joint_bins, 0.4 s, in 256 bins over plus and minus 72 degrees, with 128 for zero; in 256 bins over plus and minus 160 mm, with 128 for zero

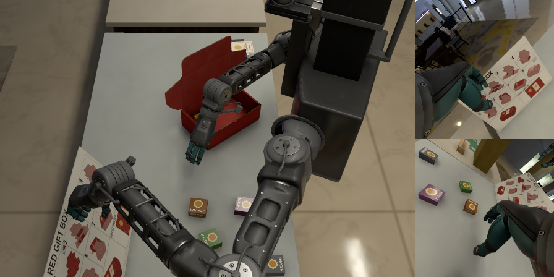R joints 33 37 -67 117 52 -59 -24, 357 1 129, 11 -1 -99, 3 100 -1, 73, tips 15 3 125, 21 90 126, 4 91 125, -13 91 122. L joints 79 94 -79 120 72 -62 37, 467 443 343, -7 -1 -100, -99 -11 7, 35, tips 15 -22 124, 21 -71 125, 4 -72 125, -12 -73 122. Torso joints 450. Base. Camera -41 928 1416, 24 -59 -77, -92 -39 1

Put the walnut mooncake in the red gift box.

130 98 113 104 124 128 116 193 128 128 128 128 128 128 128 128 128 128 128 128 128 128 128 128 128 128 128 92 128 128 128 128 128 128 128 128 128 128 128 128 128 128 128 128
